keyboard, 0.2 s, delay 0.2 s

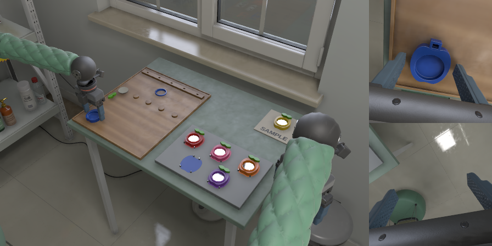R 241 726 529, 0 100 0, 57 0 -82, 110. L -375 967 1131, 0 100 0, 80 0 -60, 76. Camera 995, -2 67 74, 100 2 0

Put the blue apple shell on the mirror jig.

L> x21
